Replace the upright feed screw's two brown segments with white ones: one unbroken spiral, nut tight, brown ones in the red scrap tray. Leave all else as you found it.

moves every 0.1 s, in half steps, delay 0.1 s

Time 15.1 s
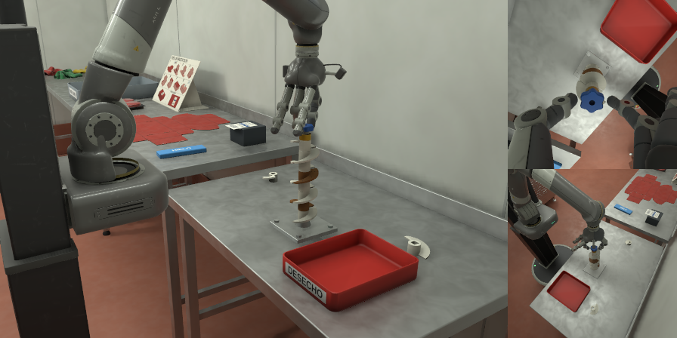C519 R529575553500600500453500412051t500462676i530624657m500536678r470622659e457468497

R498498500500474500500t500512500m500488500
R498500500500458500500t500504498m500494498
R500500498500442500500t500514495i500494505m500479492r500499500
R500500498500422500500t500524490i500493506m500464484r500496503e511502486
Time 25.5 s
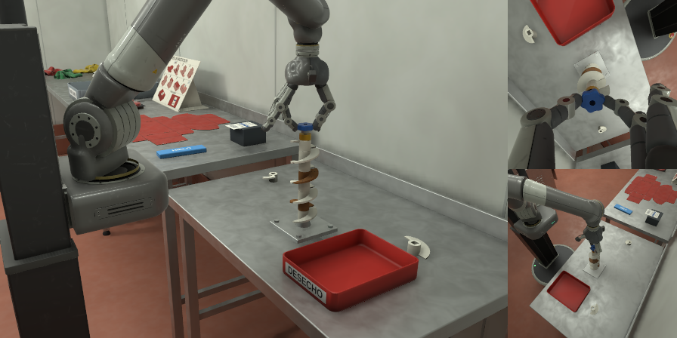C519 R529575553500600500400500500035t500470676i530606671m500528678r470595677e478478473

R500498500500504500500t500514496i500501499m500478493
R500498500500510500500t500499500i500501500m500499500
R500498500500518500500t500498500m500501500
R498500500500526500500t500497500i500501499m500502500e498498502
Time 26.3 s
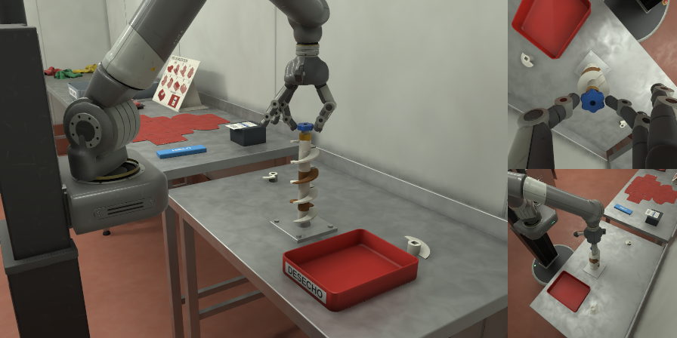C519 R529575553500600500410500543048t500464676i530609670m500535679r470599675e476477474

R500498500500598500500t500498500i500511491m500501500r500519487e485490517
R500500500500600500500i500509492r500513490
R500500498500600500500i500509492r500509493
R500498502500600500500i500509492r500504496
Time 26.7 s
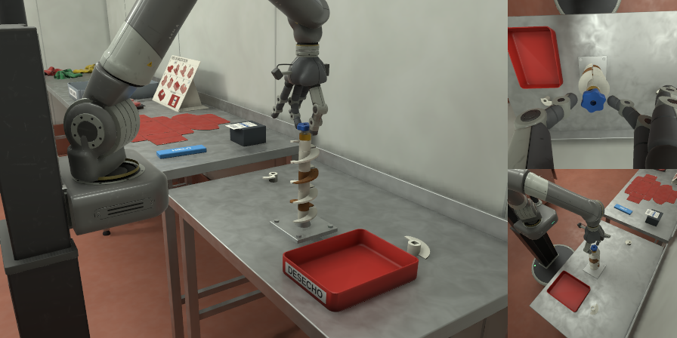C519 R529575553500600500465500594053t500461676i530618663m500537679r470621661e472474478

R498500502500600500500r500505496
R500500500500600500500i500505496e485492514
R500500498500600500500i500504496
R500500498500600500500i500502498r500501499
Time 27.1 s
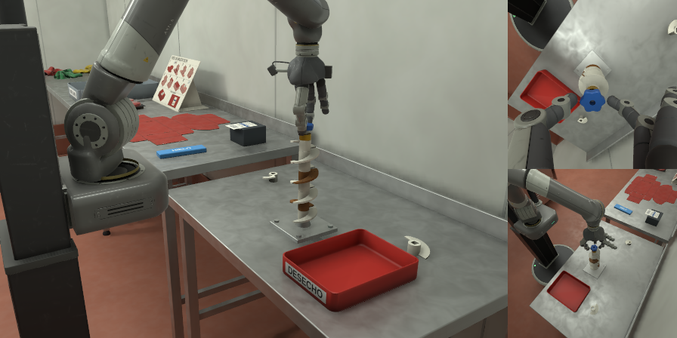C519 R529575553500600500541500591053t500461676i530623658m500537679r470624658e468472483

R500500500500600500500
R500498502500598498500
R500498500500600498500e488494510
R498500500500600500500
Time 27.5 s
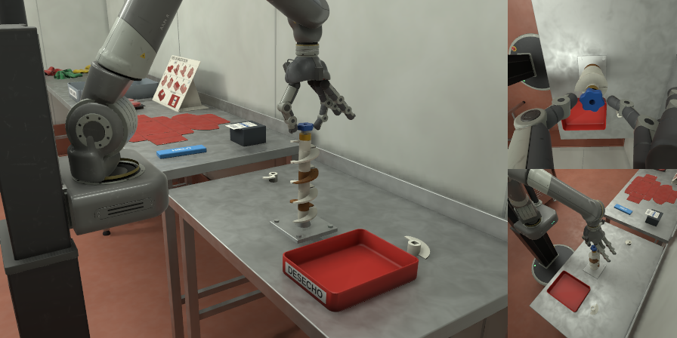C519 R529575553500600500593500536053t500461676i530625657m500537679r470625657e465470487

R500500500500600500500
R500500500500598500500
R500500500500598500500
R500500498500600500500
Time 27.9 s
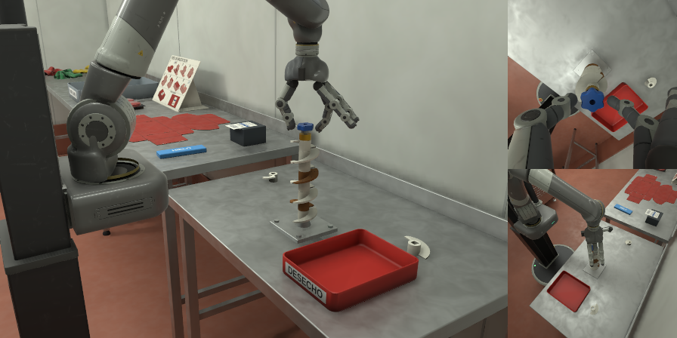C519 R529575553500600500592500460053t500461676i530625657m500537679r470625657e462469490

R500500500500600498500
R500500502500600498500
R500500500500600500500e495498507
R500500500500600500500
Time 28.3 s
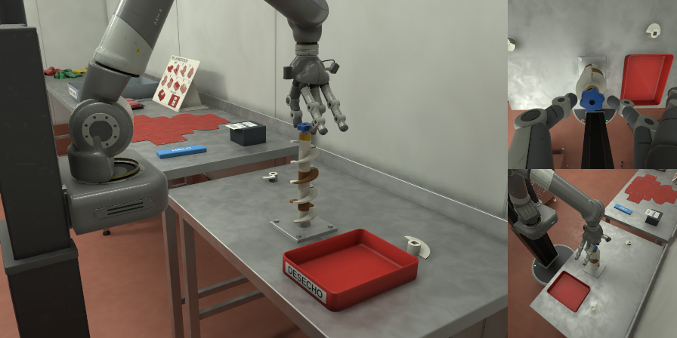C519 R529575553500600500537500407053t500461676i530625657m500537679r470625657e459468493

R500500498500600500500
R498500500500598500500
R500500500500598500500
R502500500500592500500
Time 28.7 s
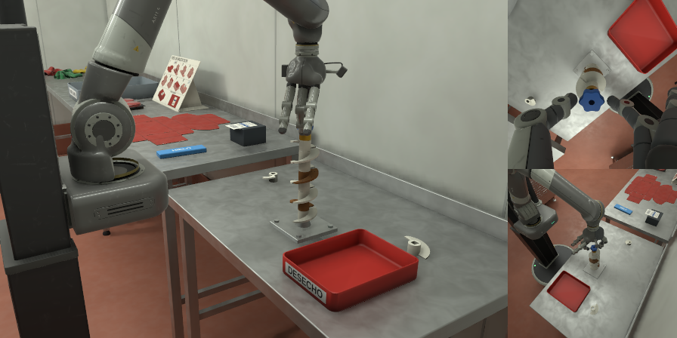C519 R529575553500600500461500408053t500461676i530625657m500537679r470625657e458468496

R500498500500558500500
hold
R500500500
hold
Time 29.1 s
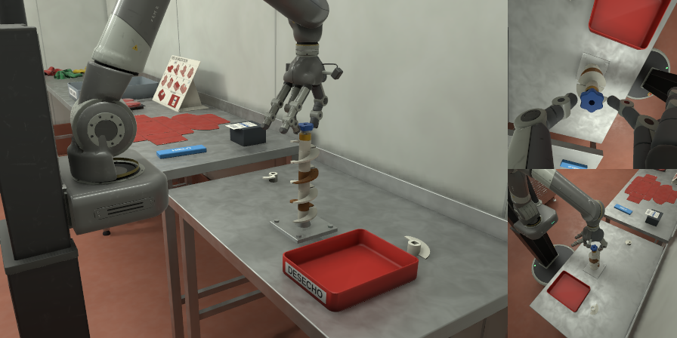C519 R529574553500600500431500428053t500461676i530625657m500537679r470625657e456468497

hold
hold
R500500498500496500500t500509500m500491500
R500500500500492500500t500512500m500487500
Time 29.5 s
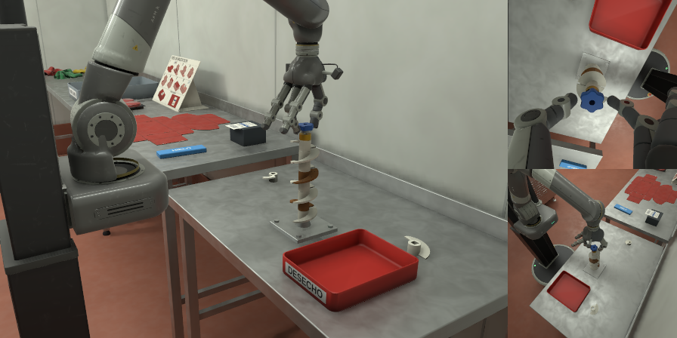C519 R529575553500600500432500427053t500461676i530625657m500537679r470625657e457468497

R500500500500484500500t500512500m500487500
R500500500500474500500t500505500m500498499
R500500500500458500500t500509497i500497503m500484494r500497503
R498500500500440500500t500519492i500493506m500468486r500494506e508500487
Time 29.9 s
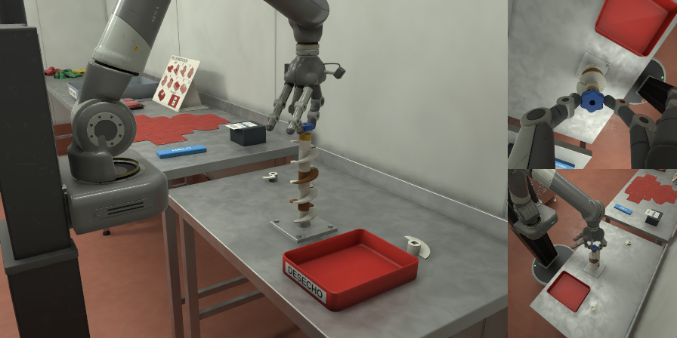C519 R529575553500600500445500417039t500468677i530625657m500530679r470625657e457468497

R498500500500422500500t500527488i500493506m500459480r500493506
R498498500500410500500t500526489i500492506m500460481r500492506
R498498500500404500500t500528489i500492506m500459481r500492506
R498496498500402500500i500492506r500492506
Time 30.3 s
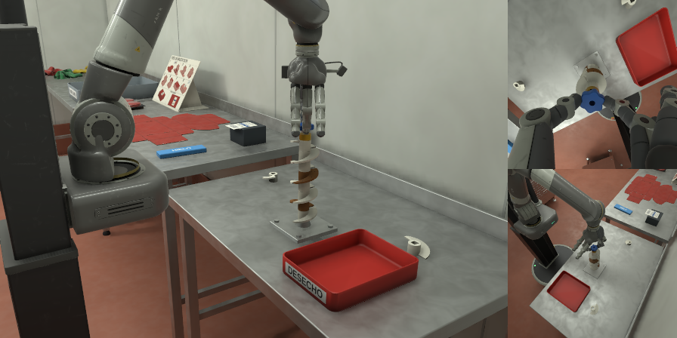C519 R529575553500600500505500400035t500470675i530616664m500527677r470616664e459468495

R498496498500402500500i500492505r500492505
R498498498500402500500i500492505r500492505e511504482
R498496498500402500500i500492505r500492505
R498496498500402502500i500492505r500492505
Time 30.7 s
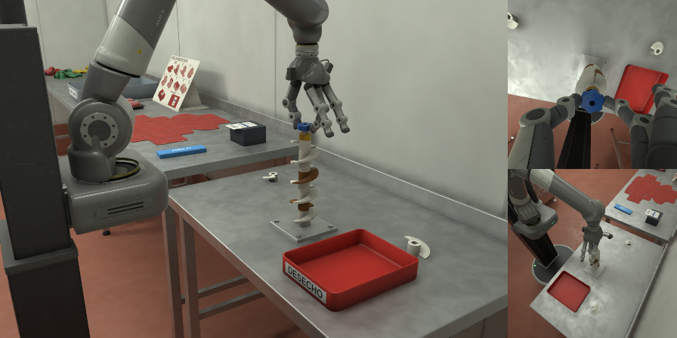C519 R529575553500600500573499431035t500470675i530607670m500527677r470607670e461468492

R498498498500402502500
R498496498502402500500
R498496498502402500500
R498498498500402500500
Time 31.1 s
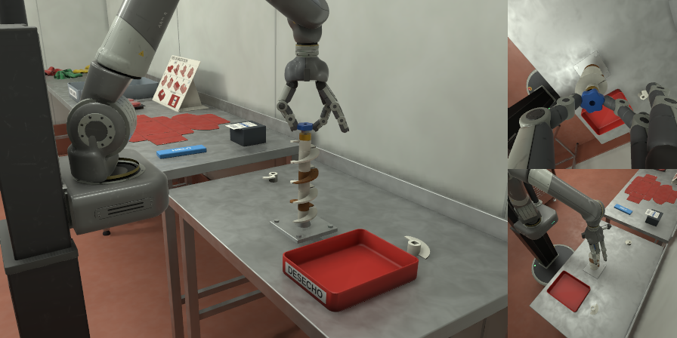C519 R529575553500600500600500501035t500470675i530600674m500528677r470600674e463469489

R500496498500402500500e516506481
R500496498500400500500
R501498496500398500500
R500496498498396500500
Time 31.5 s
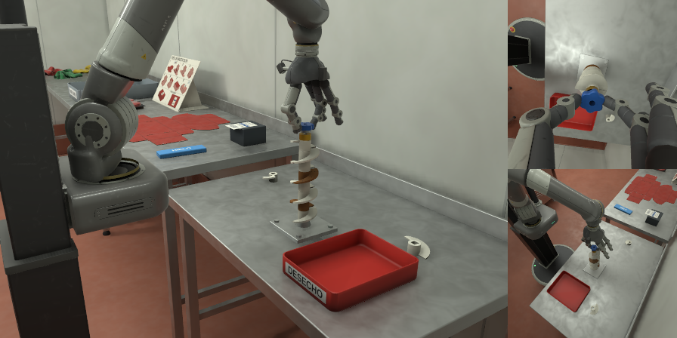C519 R529575553500600501571499571035t500470675i530600675m500528677r470600675e466470485

R500496498498396500500e520510481
R500498498500398500500
R500498498500398502500
R500496498498398500500
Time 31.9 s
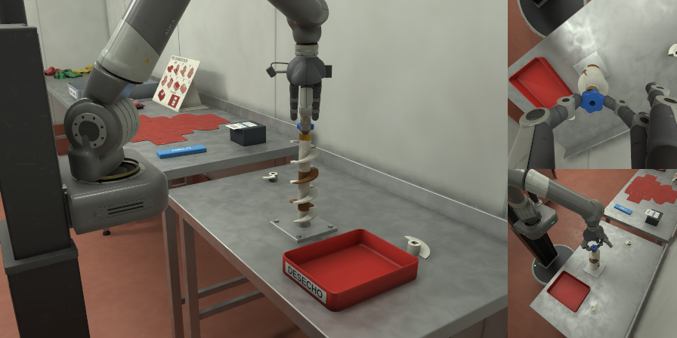C519 R529575553500600500498500600035t500470675i530600675m500528678r470600675e469472481

R500496498500398500500
R500498498500396500500e522516478
R502498498498396500500
R500496498498398500500
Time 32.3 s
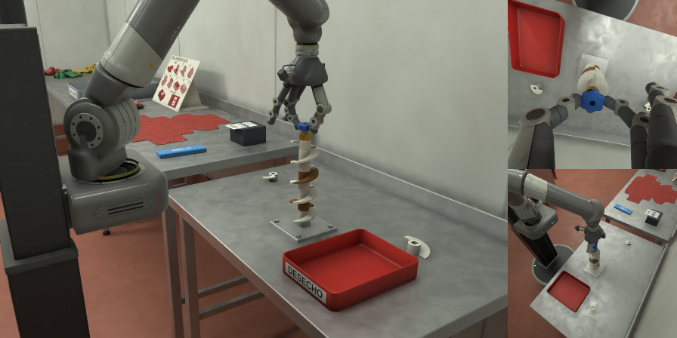C519 R529575553500600500426500568035t500470675i530600675m500528678r470600675e473475477

R500498500500398500500
R500498500500400500500
R500496500500418500500e517514485
R500496500500458500500
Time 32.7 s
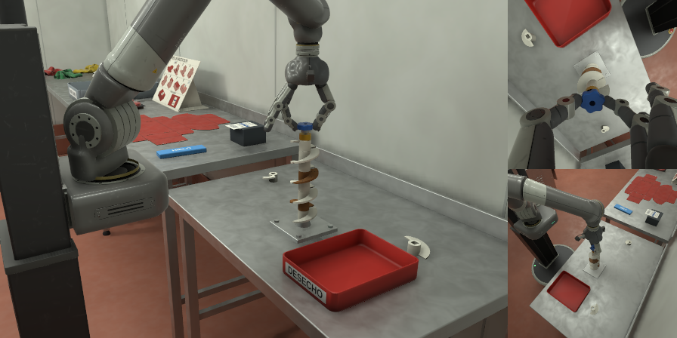C519 R529575553500600500400500497035t500470675i530600675m500528678r470600675e478478473

hold
R500498500500500498500
hold
hold
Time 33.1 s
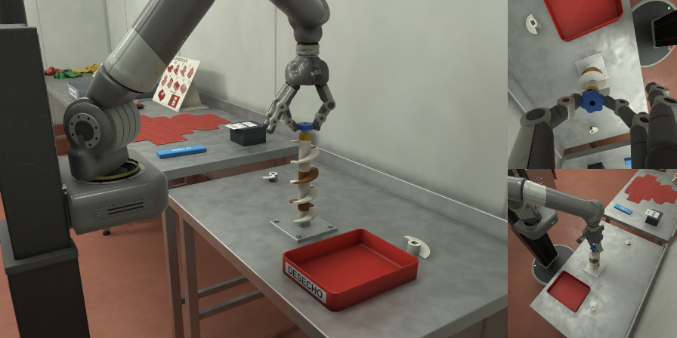C519 R529575553500600500401500486035t500470675i530600675m500528678r470600675e479479472

R500498500500504500500t500517495m500474491
R500496500500508500500t500503499m500495499
R500498500498516500500t500499500m500501500
R500498500498526500500t500498500m500502500
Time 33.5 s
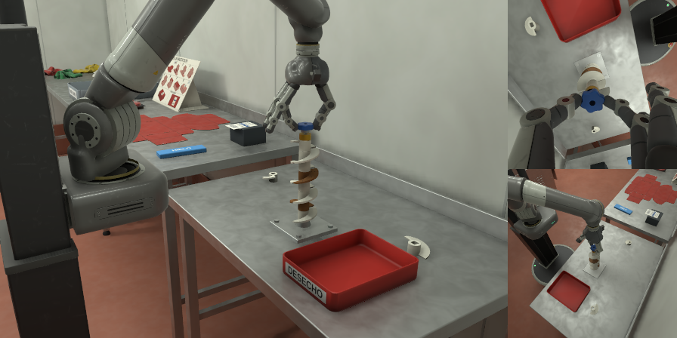C519 R529574553499600500400499491037t500469676i530600675m500529678r470600675e479479472

R500498500500542498500t500497500m500503500
R498500500500560498500t500494500i500504497m500506500r500504497
R498500500500578500500t500492500i500514491m500506500r500514491
R500500500500592500500t500495500i500516490r500519487e486490512
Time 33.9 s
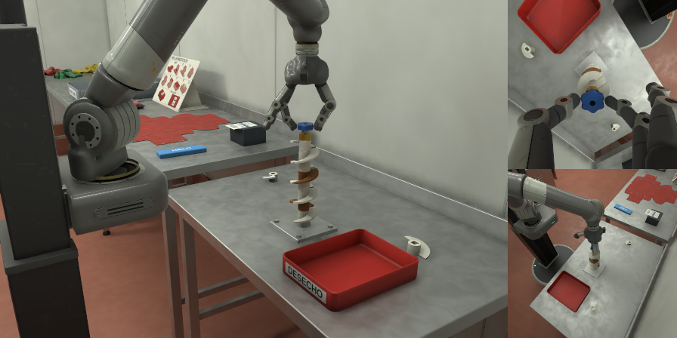C519 R529574553500600500404500530046t500465676i530601673m500534678r470601674e476477474

R500500498500600500500i500516489m500502500r500516489
R500500500500600500500i500512490r500512491
R500498502500600500500i500509493r500508494
R500498500500600500500i500506495
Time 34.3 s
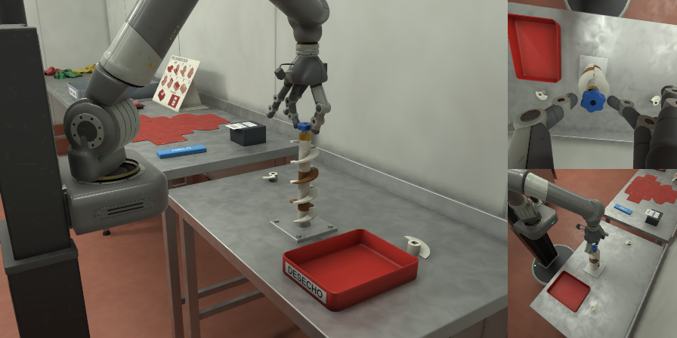C519 R529574553500600500452500588053t500461676i530620661m500537678r470621660e473475478

R500500498500600500500r500502498
R500500500500600498500i500501499e485490514
R500500500500600498500r500502498
R498500500502600500500r500503497
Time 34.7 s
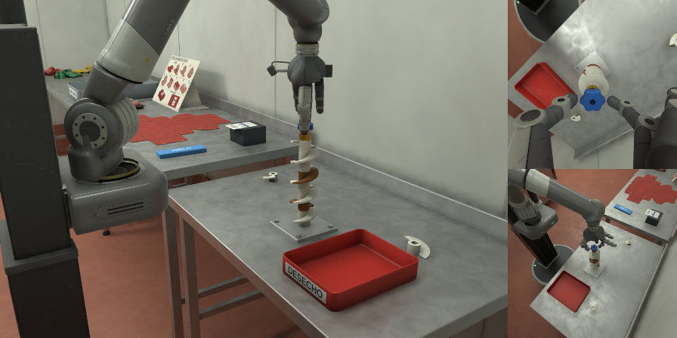C519 R529574553500600500528500596053t500461676i530624657m500537678r470622659e469472482

R498500500502600500500
R500500500500600500500
R500498500500600500500r500504496
R500500500500600500500e490496510
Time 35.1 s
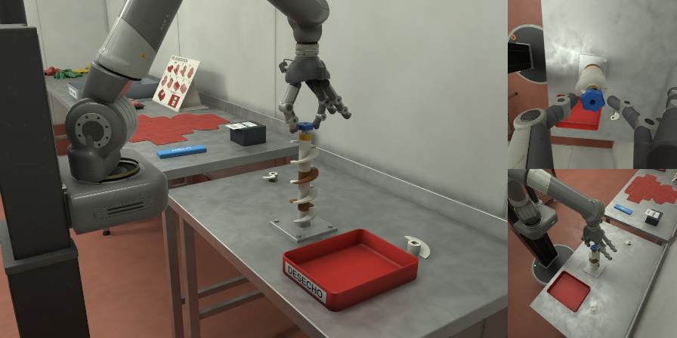C519 R529574553500600500588500548053t500461676i530625657m500537678r470622659e465470486

R500500500500600500500
R500500498500600500500
R500498502500598500500
R500500500500600500500
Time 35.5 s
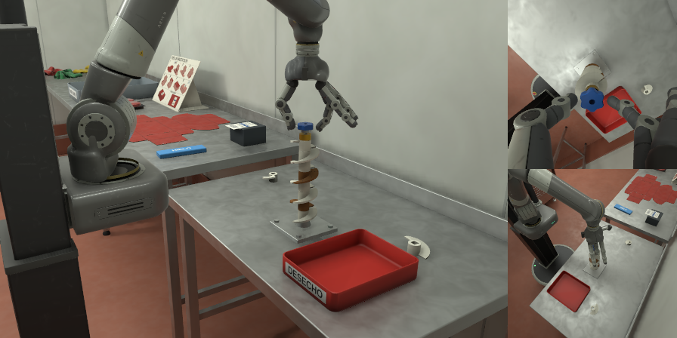C519 R529574553500600500596500472053t500461676i530625657m500537678r470622659e462469489

R500500500500600500500
R500500500500600500500
R500500500500600498500e493498507
R500500500500600500500
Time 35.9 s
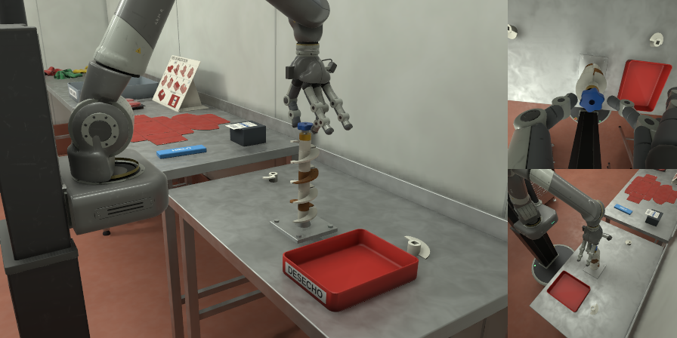C519 R529574553500600500548500413053t500461676i530625657m500537678r470622659e460468493

R500500500500600500500
R500500500500600500500
R498500500500600500500
R500500498500592500500
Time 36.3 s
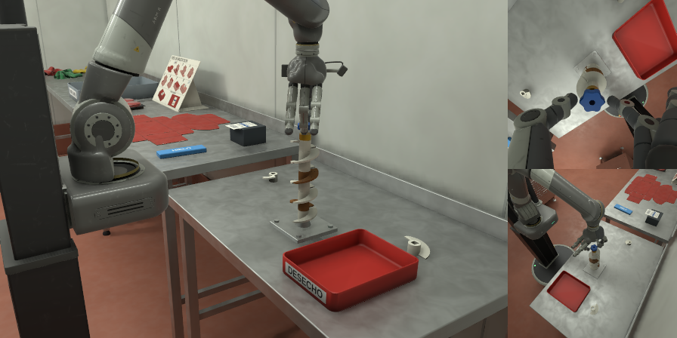C519 R529574553500600500472500404053t500461676i530625657m500537678r470622659e458468495

R500500500500556500500
hold
hold
hold
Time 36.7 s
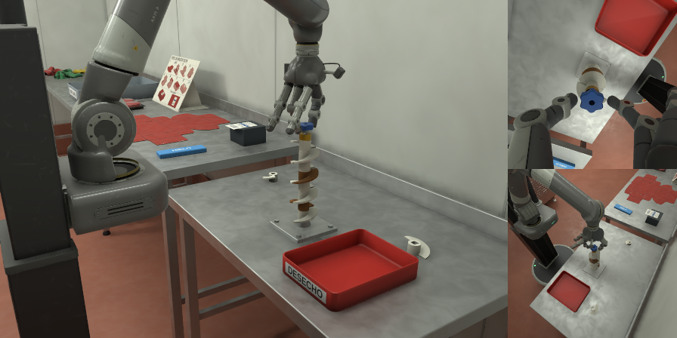C519 R529574553500600500441500419053t500461676i530625657m500537678r470622659e457468497

R500498500500496500500t500508500m500491500r500503498
R500498500500492500500t500512500m500488500
R500500500500484500500m500488500
R500500500500474500500t500504500
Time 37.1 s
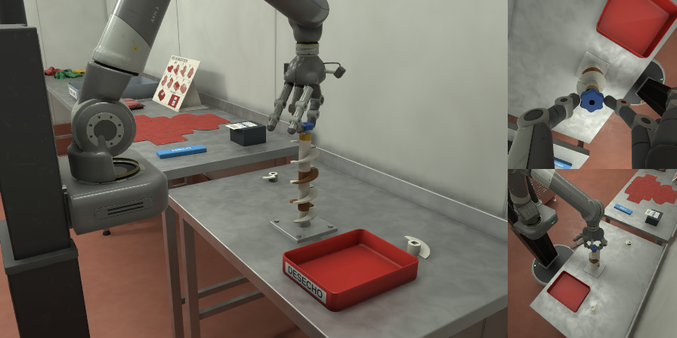C519 R529574553500600500445500416040t500467676i530625657m500530679r470624658e457468497

R500500500498458500500t500508497i500497503m500485495r500497502
R500502498500440500500t500518493i500493506m500470487r500493506
R500500500500422500500t500527489m500459480r500493506e511502486
R500498500500410500500i500492506m500461481r500492506
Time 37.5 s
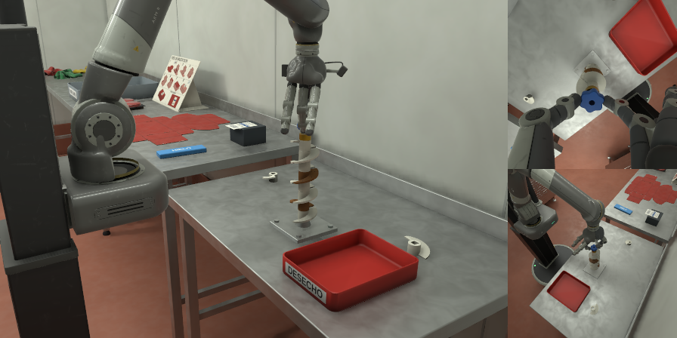C519 R529574553500600500481500402036t500469675i530621661m500527678r470620660e457468496

R500498500500404500500t500528490i500492506m500459481r500492506
R500498500500402500500i500492506r500492506
R500498500500402500500i500492505r500492505
R500498500500404500500i500492505r500492505
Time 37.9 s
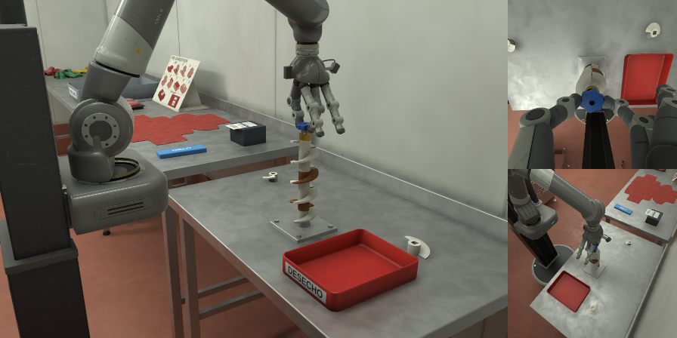C519 R529574553500600500553500415035t500469675i530612667m500527678r470611667e460468493

R500498500500402500500i500492505r500492505e511502482
R500498498500400500500i500492505r500492505
R500498498500398500500i500492504r500492504
R498498498500398500500
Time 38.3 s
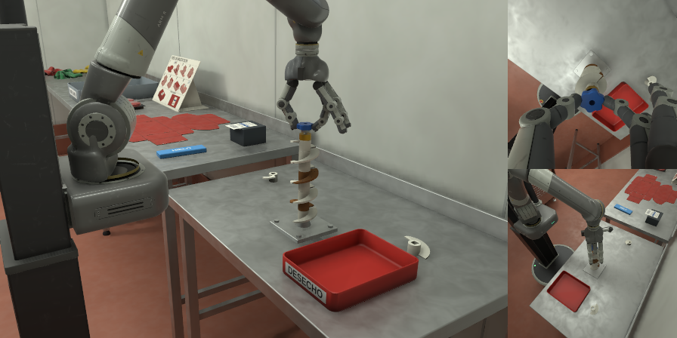C519 R529574553500600500597500476035t500469675i530602673m500527678r470602673e462469490

R500498498500398502500
R500498498500398502500i500496501r500496501e518508481
R500498498500398500500
R500498498500400500500
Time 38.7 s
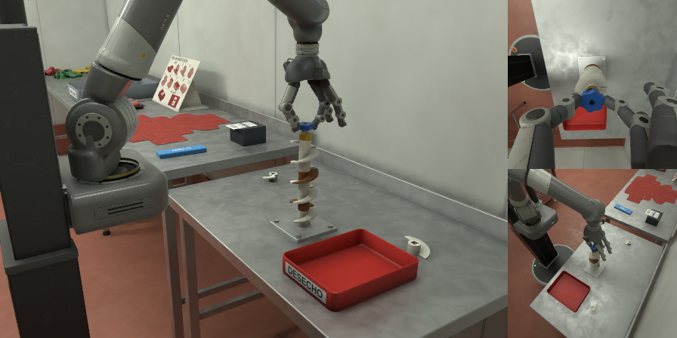C519 R529574553500600500585500553035t500470675i530596676m500528678r470595676e465470487

R500498498500400500500
R500498498500398500500
R500496498500398500500e520510479
R500496498498398500500
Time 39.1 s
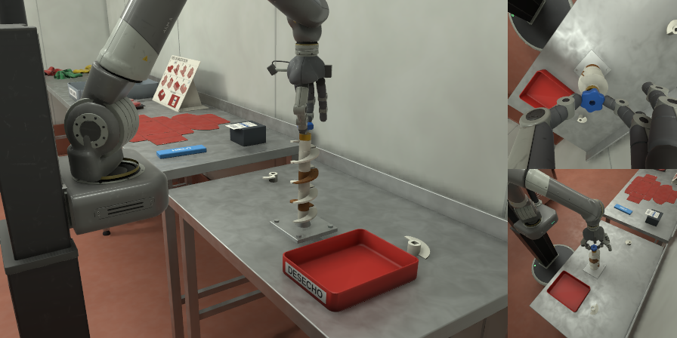C519 R529574553500600500522500597035t500470675i530594676m500528678r470594676e467471483

R500496498500398500500
R500496498500398500500
R500494498498398500500
R500496500498398500500e522516480
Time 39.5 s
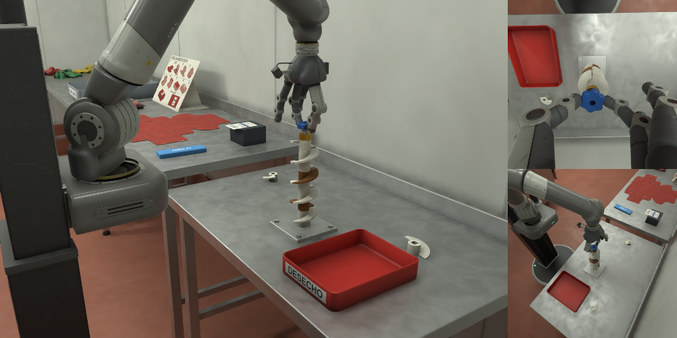C519 R529573553500600501446500584035t500470675i530594676m500528678r470594676e471473478

R500498500500398500500
R502498498500400500500
R500500500498430500500
R500500502500472500500
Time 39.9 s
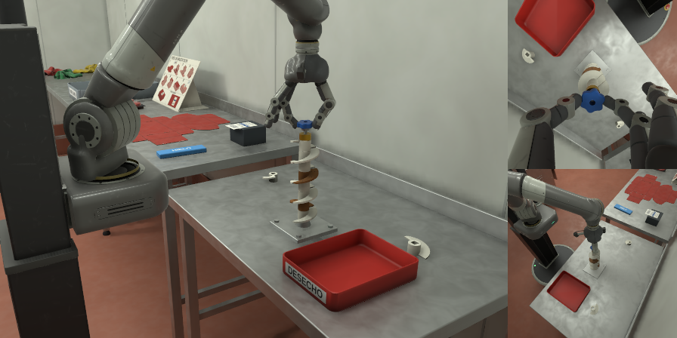C519 R529573553500600500403500524035t500470675i530594676m500528678r470594676e476477474

hold
hold
R500492500
R500484500
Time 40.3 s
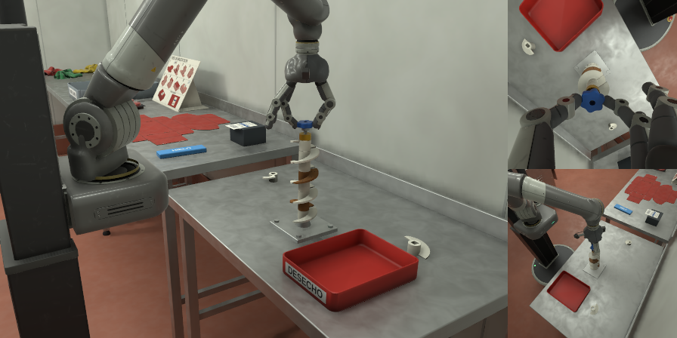C519 R529573553500600500402500518035t500470675i530594676m500528678r470594676e476477473

R500480500
R500480500
R500488500
hold
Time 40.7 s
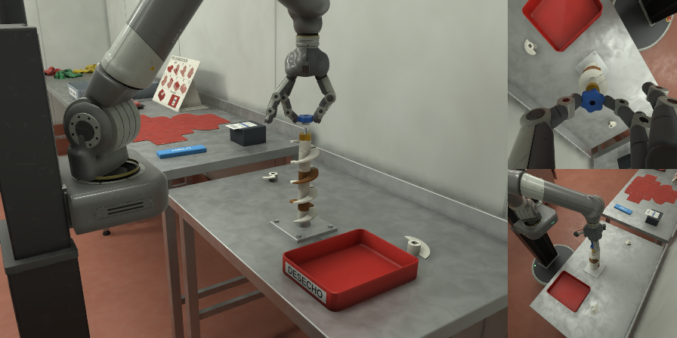C519 R529569553500600501402500518035t500470675i530594676m500528678r470594676e475476474

hold
R496494491
R490488478498498500500
R481486460500494500500
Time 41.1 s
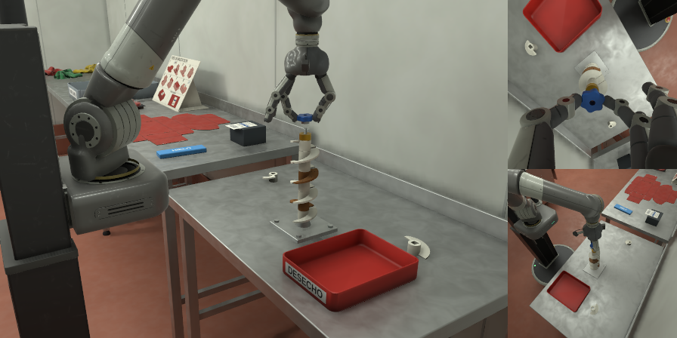C519 R529568551500600500402500518035t500470675i530594676m500528678r470594676e474475473

R475496447500492502500
R474524440500492502500e470488462
R475556447500492502500e485498463
R478582453500492502500e502506470
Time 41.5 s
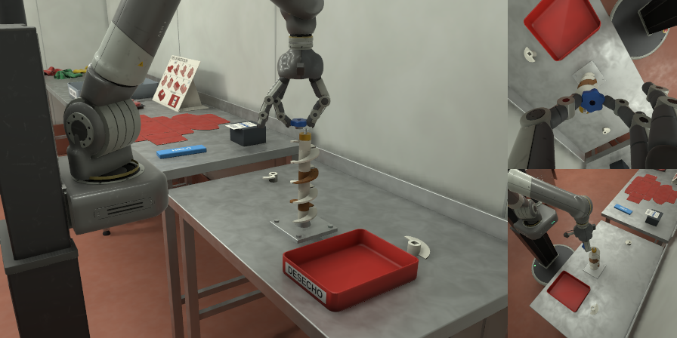C519 R523571540500600500401500512035t500470675i530594676m500528678r470594676e466471466

R481592460500492500500e513512474
R481596460500492500500
R481596460500492502500
R481596458500492500500
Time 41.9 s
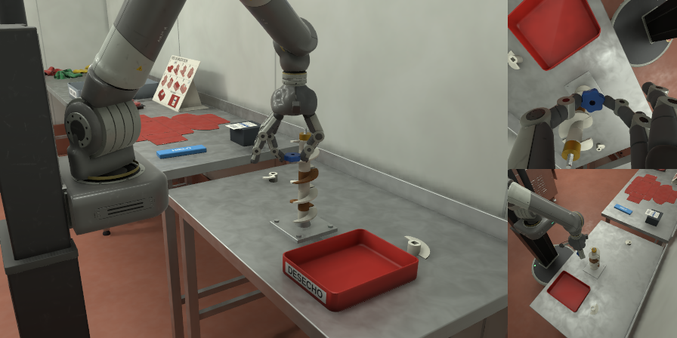C519 R519592530499600500400499506035t500470675i530594676m500528678r470594676e469474461

R481596460500490500500
R481596460500490500500
R481596460500492500500
R483594460500494500500e539536487
